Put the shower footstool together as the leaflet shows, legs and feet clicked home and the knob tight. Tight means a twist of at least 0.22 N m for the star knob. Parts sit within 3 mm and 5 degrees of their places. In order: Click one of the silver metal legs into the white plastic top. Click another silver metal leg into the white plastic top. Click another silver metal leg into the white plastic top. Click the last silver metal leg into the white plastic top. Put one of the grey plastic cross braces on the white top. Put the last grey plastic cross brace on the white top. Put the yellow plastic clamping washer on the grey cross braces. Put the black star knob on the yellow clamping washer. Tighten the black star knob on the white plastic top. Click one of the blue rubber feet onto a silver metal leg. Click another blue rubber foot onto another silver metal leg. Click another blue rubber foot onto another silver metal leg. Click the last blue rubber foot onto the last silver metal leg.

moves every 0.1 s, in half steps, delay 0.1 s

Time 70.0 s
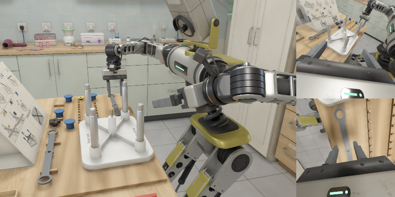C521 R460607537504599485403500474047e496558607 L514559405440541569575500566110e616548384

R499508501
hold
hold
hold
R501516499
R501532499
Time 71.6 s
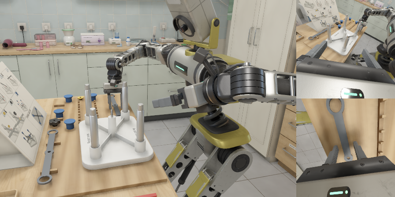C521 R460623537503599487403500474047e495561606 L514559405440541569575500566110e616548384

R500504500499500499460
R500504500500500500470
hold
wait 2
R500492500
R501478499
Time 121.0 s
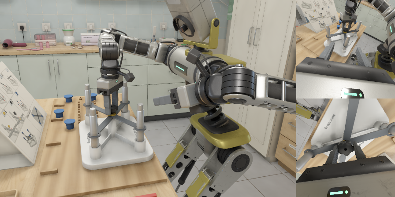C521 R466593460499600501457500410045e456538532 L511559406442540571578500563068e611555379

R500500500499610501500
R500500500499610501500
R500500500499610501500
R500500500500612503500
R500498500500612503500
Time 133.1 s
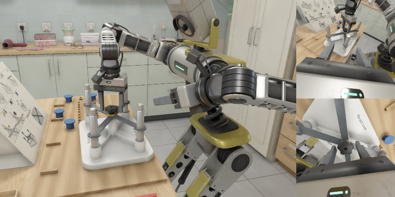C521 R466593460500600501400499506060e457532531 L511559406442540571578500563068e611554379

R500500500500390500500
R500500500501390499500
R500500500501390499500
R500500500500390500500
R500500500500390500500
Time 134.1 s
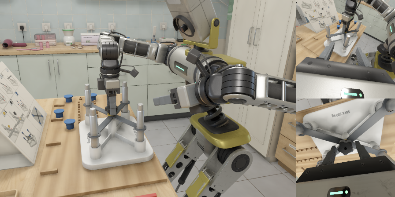C521 R466593460499600500538500407060e455541531 L511559406442540571578500563068e611554379

R500500500501392499500
R500500500501390499500
R500500500500414500500e500502497
R500500500500456500500
hold
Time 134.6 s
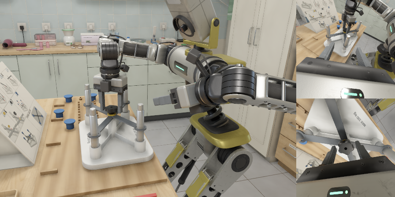C521 R466593460500600500595500470060e454544531 L511559406442540571578500563068e611554379

hold
hold
R500500500500500500460
R500500500500500500460
R500500500500500500460
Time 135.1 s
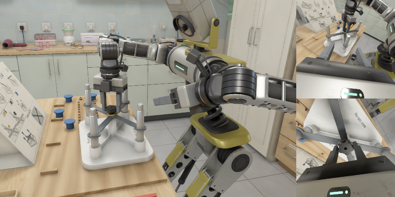C521 R466593460500600500596500472045e455544531 L511559406442540571578500563068e611554379

R500500500500500500490
R500500500501524501490
R500500500500568503490
R500500500499598501500
R500500500500608503500
R500500500500610503500
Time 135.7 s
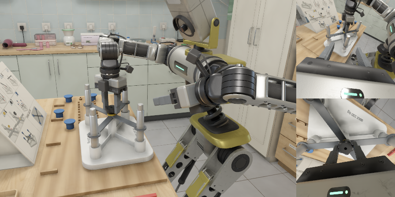C521 R466593460500600500576500435045e455543531 L511559406442540571578500563068e611554379

R500500500500610503500
R500500500500610503500e504480501
R500500500501610501500
R500500500501608501500
R501500499501608501500
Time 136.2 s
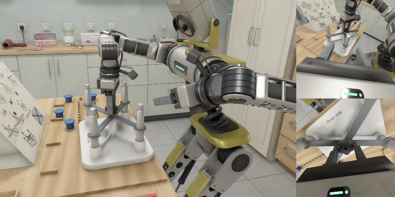C521 R466593460500600500486500401045e455539532 L511559406442540571578500563068e611554379

R501500499501610501500
R501500499501610501500e507476498
R501500499500610500500
R501500499500610500500
R501500499499610501500
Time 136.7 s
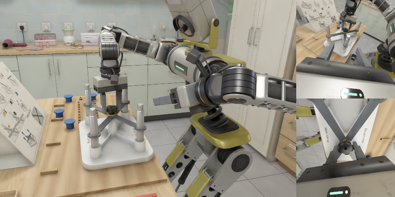C521 R466593460500600500409500458045e457535532 L511559406442540571578500563068e611554379

R501500499500610503500
R499500499500610503500
R499498499500608503500e510474498
R499498499500608503500
R499498499500610503500
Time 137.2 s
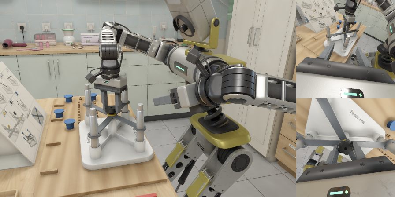C521 R466593460500600500416500554045e458530532 L511559406442540571578500563068e611554379

R499498499500610503500
R499498499500610503500e514470494
R499498499501610501500
R500498500501610501500
R500498500501610501500
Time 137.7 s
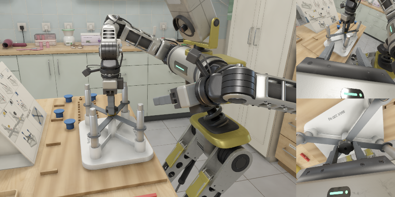C521 R466593460500600500501500600045e461524531 L511559406442540571578500563068e611554379

R500498500501610501500
R500498500501586501500
R500498500501544501500
hold
hold
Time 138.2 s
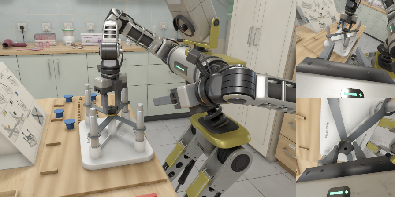C521 R466593460499600500571500571045e464518530 L511559406442540571578500563068e611554379

R500498500500504500523
hold
hold
hold
R500498500
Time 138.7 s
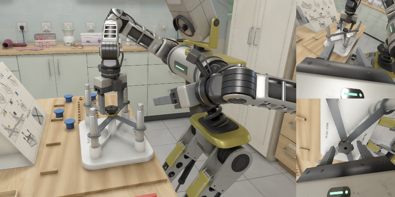C521 R466593460499600500572500569068e464518530 L511559406442540571578500563068e611554379

R499484501
R497468503
R489450509501500501500
R478438515504500501500
R466430526507502504500
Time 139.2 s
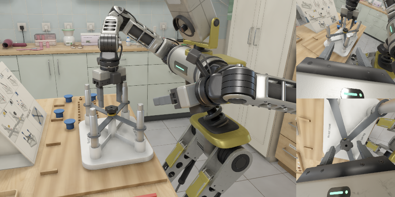C521 R464585462499600501572500569068e466516531 L511559406442540571578500563068e611554379

R455424535507504507500
R447422541507506507500
R442426544509506505500
R439440547510504507500
R438460549510504509500e511488515
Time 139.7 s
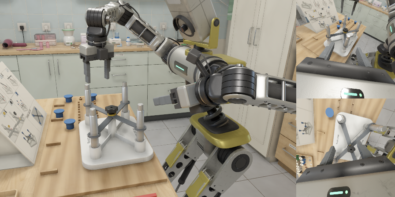C521 R451565471494600508575499566068e469510537 L511559406442540571578500563068e611554379

R436488550510506509500e504496514
R435516552512506508500
R431542553512506508500
R431556553510506509500
R431562553510506509500
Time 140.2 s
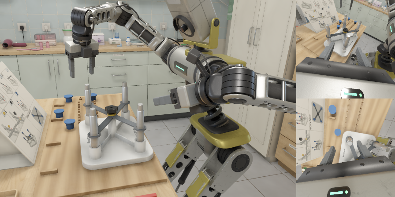C521 R433567485487598518578498562068e468511541 L511559406442540571578500563068e611554379

R431562553510506509500
R431562553510506509500
R431562553510506509500
R431564553512506508500
R432566552512506508500
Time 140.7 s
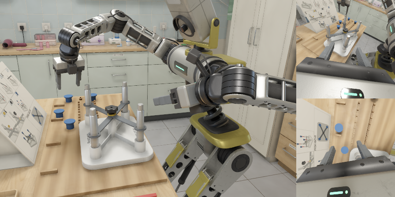C521 R415584499481594528582499558068e463519544 L511559406442540571578500563068e611554379

R436566550509506508500e478550504
R442564547509504508500e479552505
R453556538507504507500e481552507
R466546526506502505500e485542502
R480534514
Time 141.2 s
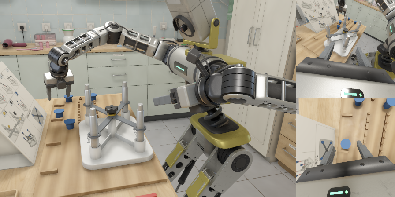C521 R400600511477590537584499554068e457532545 L511559406442540571578500563068e611554379

R492522506
hold
R500502500
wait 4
R500500500
R500502500
hold
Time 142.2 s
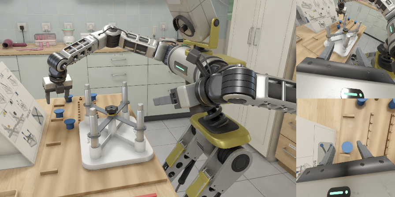C521 R398604512476590538584500554068e456536545 L511559406442540571578500563068e611554379

hold
hold
R500514500
R500530500
R500544500
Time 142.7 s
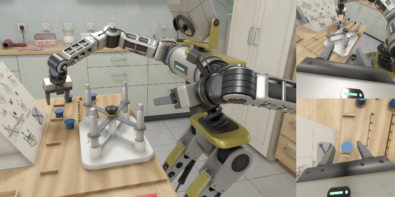C521 R398606512476590538584500554068e456537545 L511559406442540571578500563068e611554379

R500548500
R500546500
R500538500
R500528500
R500518500
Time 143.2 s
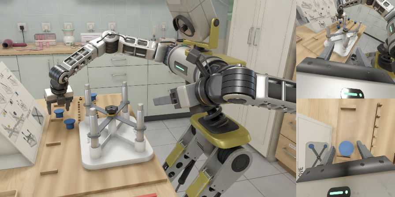C521 R398618512477590538584499554068e454542543 L511559406442540571578500563068e611554379

R500510500
hold
hold
R500500500501500501472
hold
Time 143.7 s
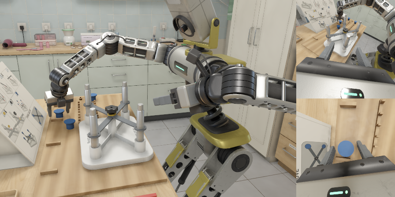C521 R398620512476590538584500554068e454544543 L511559406442540571578500563068e611554379

R500500500500500500500
hold
hold
hold
R501488501
R501472499
